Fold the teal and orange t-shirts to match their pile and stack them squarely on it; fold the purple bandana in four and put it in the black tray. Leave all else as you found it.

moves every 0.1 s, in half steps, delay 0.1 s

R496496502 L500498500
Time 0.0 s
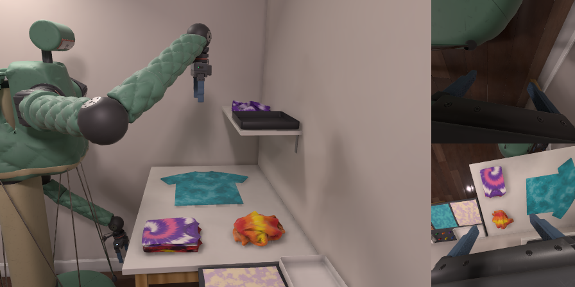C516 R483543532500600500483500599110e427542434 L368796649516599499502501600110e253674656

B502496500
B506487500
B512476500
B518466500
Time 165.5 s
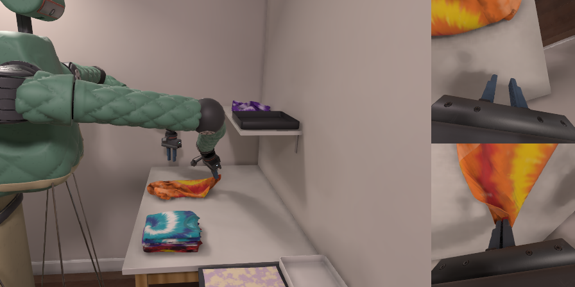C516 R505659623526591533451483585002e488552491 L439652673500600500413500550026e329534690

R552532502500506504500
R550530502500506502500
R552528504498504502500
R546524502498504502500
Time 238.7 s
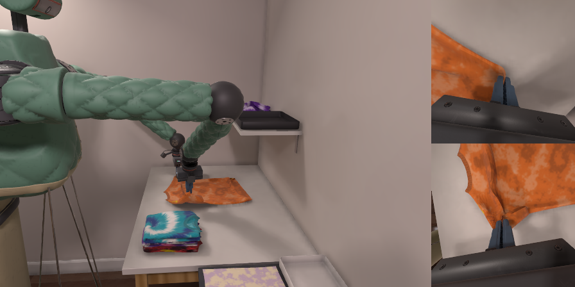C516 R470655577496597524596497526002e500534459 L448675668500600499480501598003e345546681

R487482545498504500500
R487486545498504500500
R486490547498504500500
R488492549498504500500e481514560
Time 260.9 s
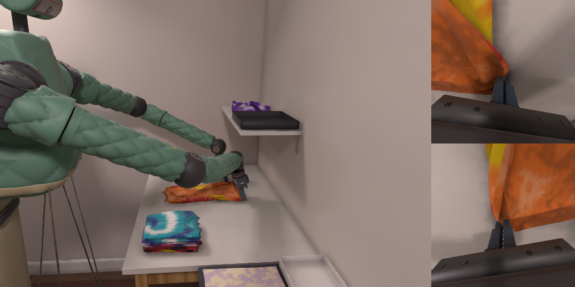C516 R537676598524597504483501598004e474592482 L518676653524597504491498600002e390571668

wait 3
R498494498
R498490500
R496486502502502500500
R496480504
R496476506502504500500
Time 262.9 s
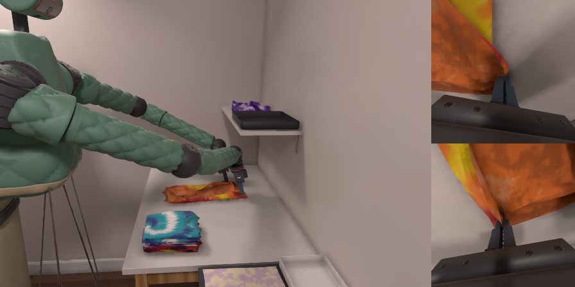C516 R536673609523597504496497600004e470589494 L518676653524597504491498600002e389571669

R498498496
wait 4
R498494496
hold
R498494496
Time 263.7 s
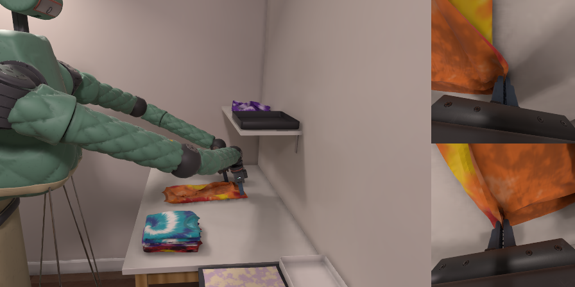C516 R536673608524597504496497600004e470589494 L518676653524597504491498600002e389571669

hold
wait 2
R496496504
R495496510
hold
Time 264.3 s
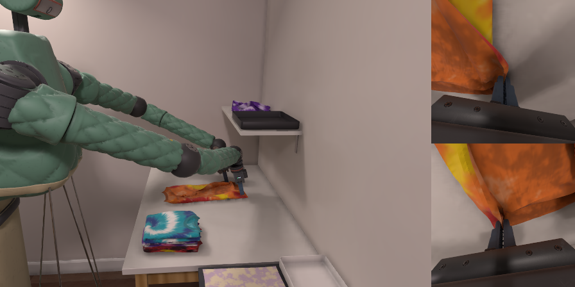C516 R536673610523597504496497600004e469588496 L518676653524597504491498600002e389571669

R496494500
hold
hold
R498496496502500500516
hold
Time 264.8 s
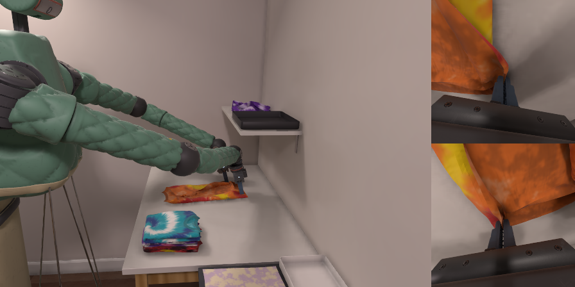C516 R535673610524597504496497600004e469588496 L518676653524597504491498600002e389571669

hold
hold
hold
R496494498
R496494500
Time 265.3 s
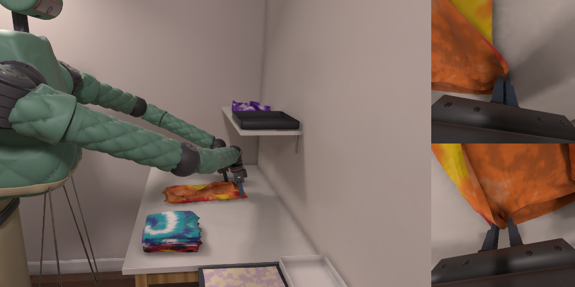C516 R535673610524597504496497600020e469588496 L518676653524597504491498600002e389571669

R496494504
R496494504
R494492506
R494492506
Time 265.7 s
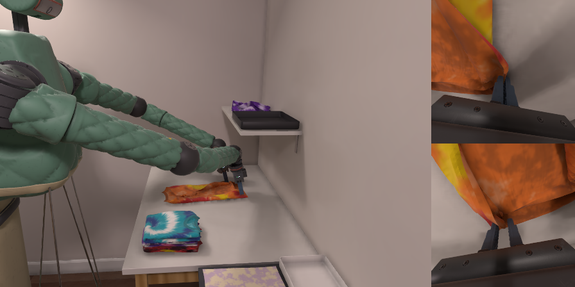C516 R535673612523597504496497600020e468587498 L518676653524597504491498600002e389571669

R495490508
R496488506
R496480502
R496472500
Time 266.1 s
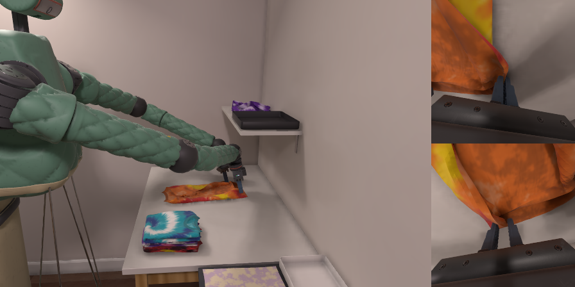C516 R535671614523597504496497600020e467586500 L518676653524597504491498600002e390571669

R500466494
R499464490e493492517
R499474490
hold
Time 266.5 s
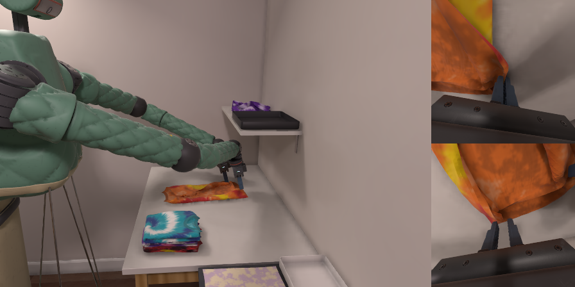C516 R535665613524597504496496600020e470586497 L518676653524597504491498600002e389571669

R498494496
hold
R498496496
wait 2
R496494494500502500500
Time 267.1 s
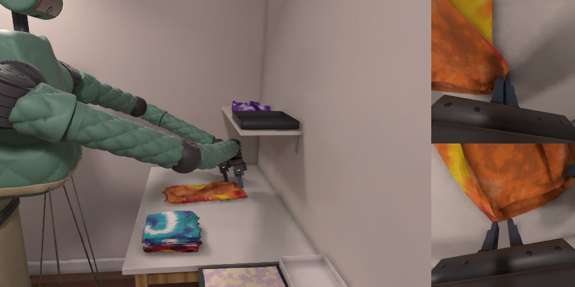C516 R535665613524597504496497600020e470586497 L518676653524597504491498600002e389571669

R493494488502504500500
R490492481504506502500
R488492473506508504500
R483492467508510503500
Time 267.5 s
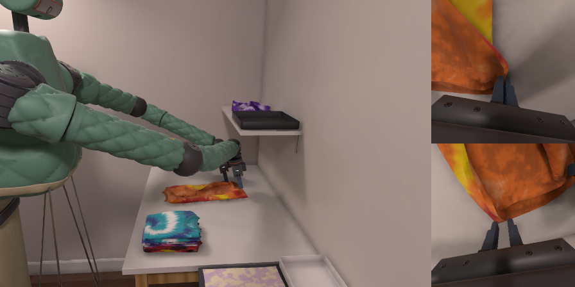C516 R533664610523597506501494600020e472588490 L518676653524597504491498600002e390571668

R481492461508514503500
R477490460508516505500
R475490460508514505500
R475490462510514505500
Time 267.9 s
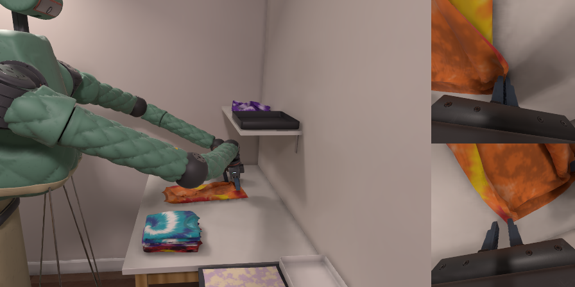C516 R529663602521597510511488599020e477593476 L518676653524597504491498600002e389571669

R475490464510516505500
R475494464508516505500e494530468 L498494496
R473494466508514505500 L500486494500498500500
R472492472510514505500 L503478492502492500500e521498492
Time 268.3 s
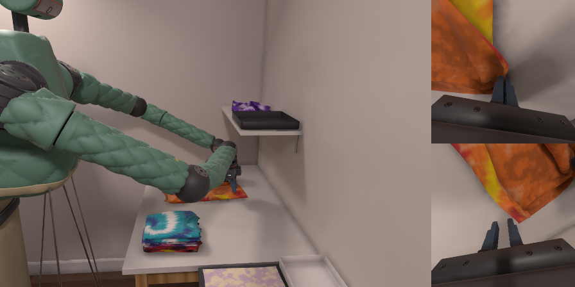C516 R524662595518597515523481595020e477600464 L518675652524597504490498600002e389571669

R472492474510514505500 L507472489502488500500
R472494476508516505500 L513472485502484500500
R468496480508516505500 L515476481502478500500
R467496485508514505500 L518476479504474500500
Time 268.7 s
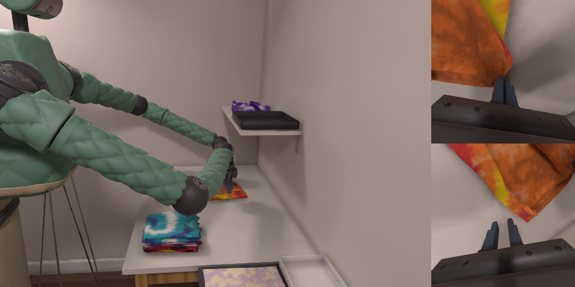C516 R518661590517597519535476590020e476605456 L521671650523597508478497598002e392569668

R467496491508514505500 L520480476504470500500
R465498493507516508500 L522484474504468498500
R463498491505516510500 L520490474504468498500
R463496493505516510500e480526506 L518494477504470500500
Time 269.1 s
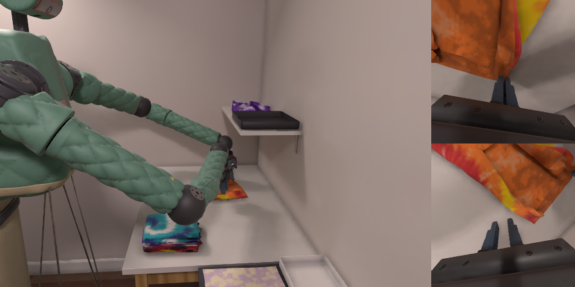C516 R510661588514596522546474585020e474609452 L526668645521596516457495590002e398571665

R463498493505516508500 L518500479504472500500
R461498493503516508500 L518506479504476500500
R461496493503516510500 L513508483504480500500
R463498495503514510500 L509510485502484500500e534516475
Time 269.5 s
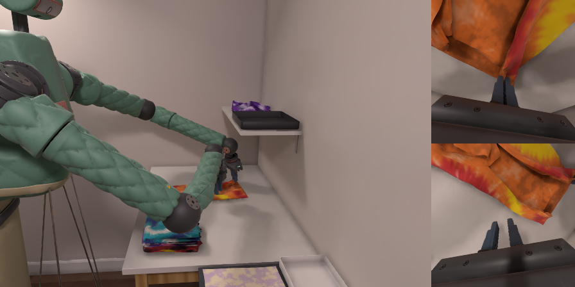C516 R503661587510597524558475577020e470615450 L530669641518596522441492580002e404575661

R469498494502512506500 L505510492502490498500e529514480
R476498496502508504500 L502508494e521512484
R482498497502506504500 L498508496500498500500
R488496497
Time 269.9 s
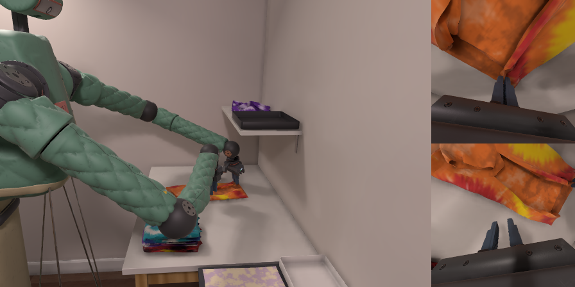C516 R497661586508597525564476573020e468618449 L531672640517596524437492577002e406576660

R494496498500502502500
hold
R500498498
hold
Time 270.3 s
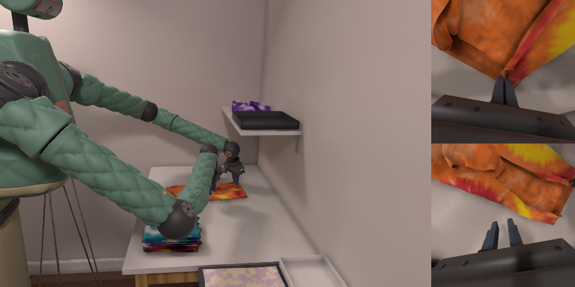C516 R497661586507597524565477572020e468618449 L531672640517596523437492577002e406576659

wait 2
L502496494
L503494488
L505492482
L504492480
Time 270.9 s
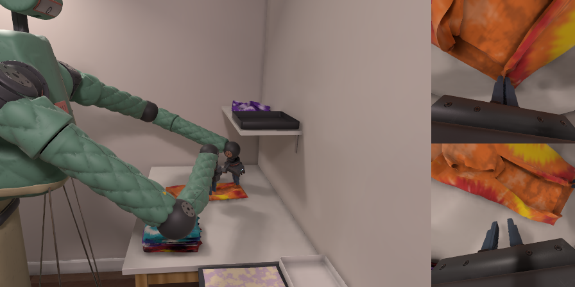C516 R497661586507597524565477572020e468618449 L531672638517596523437492577002e407576659

L506496479
L506498479
R498496498 L504500480
L503500486
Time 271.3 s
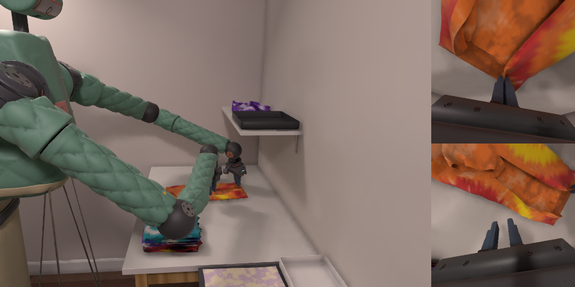C516 R497661586507597524565477572020e468618449 L533672634517596523437492577002e409577657

L501498492
hold
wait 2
L498494498500500500518
L498494496
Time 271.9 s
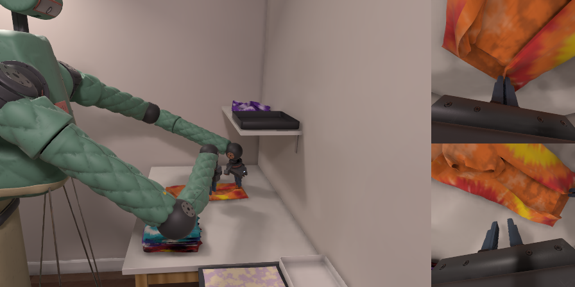C516 R497661586507597524565477572020e468618449 L534672633517596523437492577002e410577657

L500494494
L501494492
L501494488
L501494486
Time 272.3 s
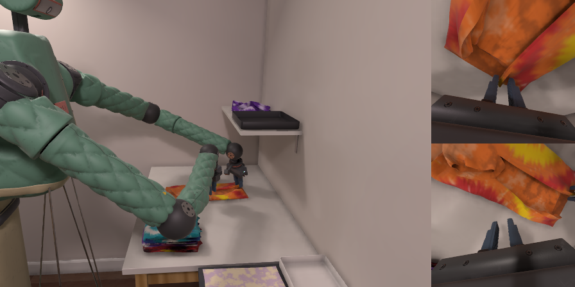C516 R497661586507597524565477572020e468618449 L534672632517596523437492577020e410578656

L503492482
L504490480
L506486477
L504482480
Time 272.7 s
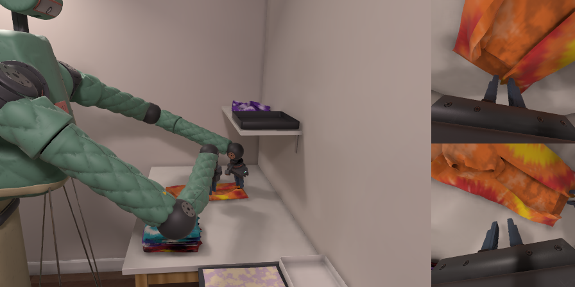C516 R497661586507597524565477572020e468618449 L535671629517596523437492577020e412578655

L503470484
L501462488
L501470492e515494493
Le515498491
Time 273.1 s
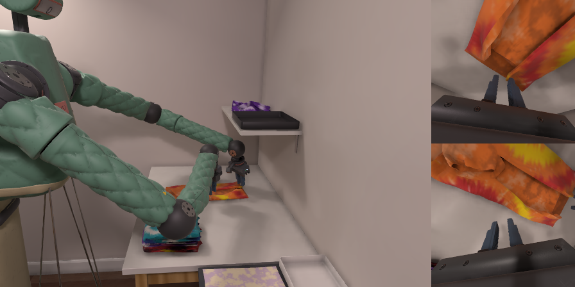C516 R497661586507597524565477572020e468618449 L536665626517596523437492577020e412576656

hold
hold
L487490507498496500500
L475482514494490500500
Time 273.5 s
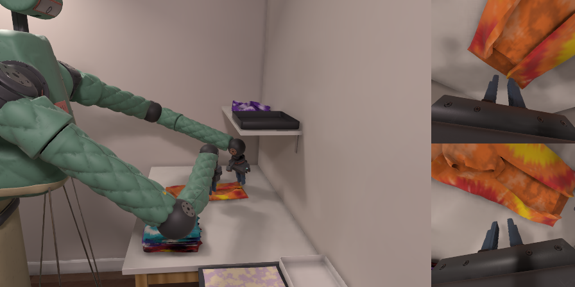C516 R497661586507597524565477572020e467618449 L536665626517596523437493577020e412575657

L462476523490486503500
L448474528488482503500
L434480531484476503500
L422488530480474506500
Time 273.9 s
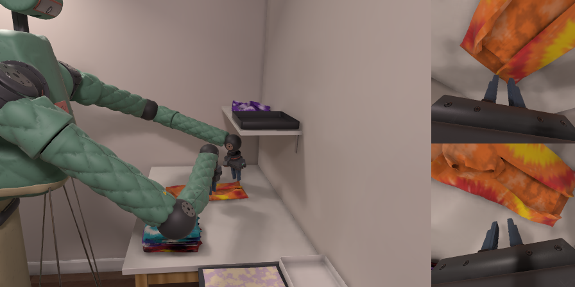C516 R497661587507597524565477572020e467618449 L527661632513598518428497569020e401573663

L414494529480472506500e440488531
L408496527480470506500e438484531
L403496522480470506500
L405496515480472506500
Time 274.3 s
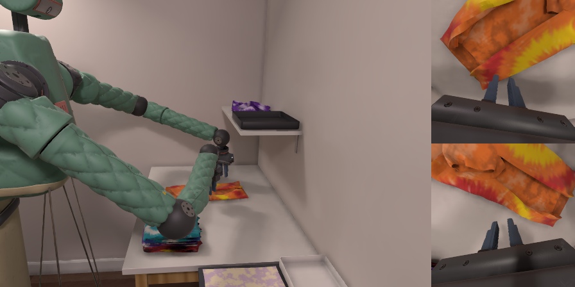C516 R497661586507597524565477572020e468618449 L508660638507600505415503552020e385568671

L412498509482476505500
L426498504484480505500
L442496500488484503500
L460496499492490503500
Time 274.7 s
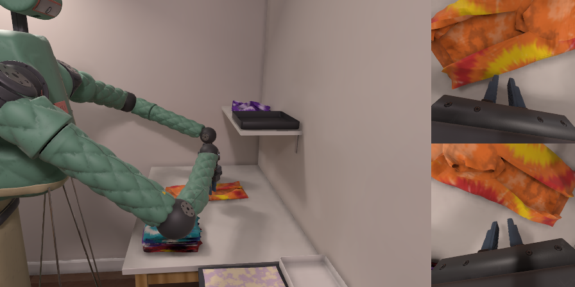C516 R497661586507597524565477572020e468618449 L490660640504600494407506536020e371564676

L478496500496494502500
hold
hold
L498496498
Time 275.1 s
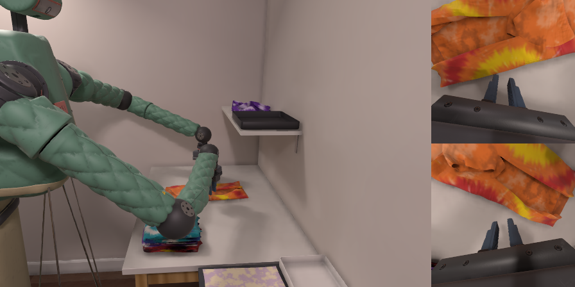C516 R497661586507597524565477572020e468618449 L487660640503600491405506532020e369563676

R498488498e497492512 L498488498e512494497
R498472498e497476512 L498474498e512480497
R498456498e499460512 L498456498e512470495
R498446496e501452512 L498446496e510464497
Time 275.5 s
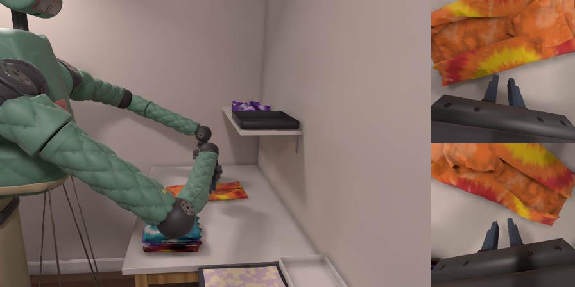C516 R497658587507597525565477572020e467614449 L486657640503600491405506532020e369558677

R498448496e501454512 L498446496e510466497
R498452498e501456514 L498450498e510468495
R498456498e499458514 L498456500e512470495
R500458498e499458514 L500458500e512470495
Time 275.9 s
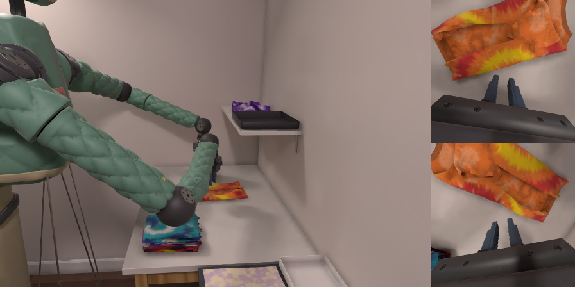C516 R497647586507597525565477572020e468605449 L486646640503600491405506532020e368549677

R500458498e499456512 L500458498e512468495
R498460498e499456512 L498458496e512468495
R498464498e497458512 L498462496e514470495
R498476496e495470512 L498476498e513482493
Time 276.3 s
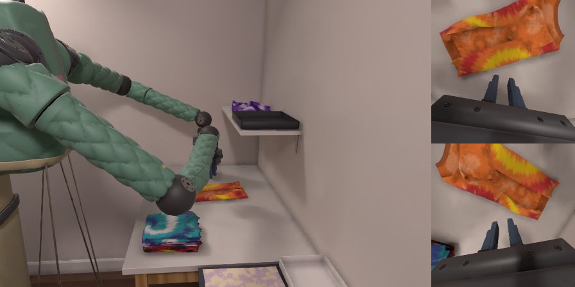C516 R497639587507597524565477572020e467596449 L486637640503600491405506532020e369540677

L498492498
hold
hold
hold
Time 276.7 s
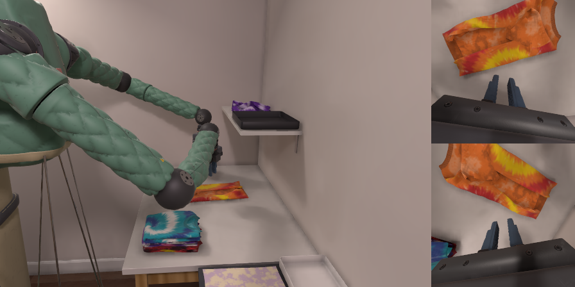C516 R497637586507597524565477572020e467594449 L486636640503600491405506532020e369539676

hold
R488502499502504502522 L487502493498496500522
R476510500502508504500 L475510490496494500500
R462520499502512506500 L463520489494490500500
